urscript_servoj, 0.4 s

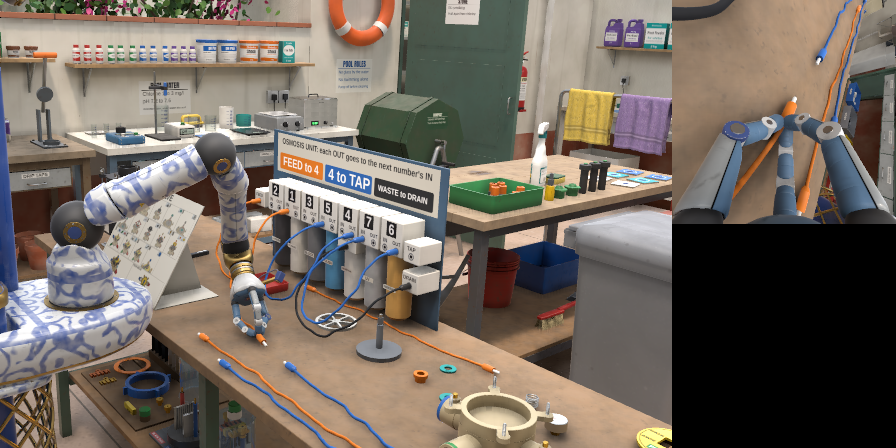R joints 26 57 34 113 100 -81 50, 418 -171 26, -20 -75 -64, -92 -8 38, 2, tips 0 -8 146, 7 4 145, -8 8 147. Torso joints 517. Base. Camera -474 -1553 741, 61 75 -26, 78 -62 4
servoj([0.4623, 1.0001, 0.5999, 1.9801, 1.7378, -1.4091, 0.8789])
rq_move(251)
set_thumb([0.000, -0.008, 0.146])
set_index([0.007, 0.004, 0.145])
set_middle([-0.008, 0.008, 0.147])
set_torso([0.517])
set_base([0.000, 0.000, 0.0000])

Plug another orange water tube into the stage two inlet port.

servoj([0.5573, 0.8221, 0.6422, 2.0520, 1.7912, -1.3989, 0.7557])
rq_move(255)
set_thumb([0.000, -0.005, 0.144])
set_index([0.003, 0.002, 0.144])
set_middle([-0.003, 0.001, 0.144])
set_base([0.000, 0.000, 0.0001])
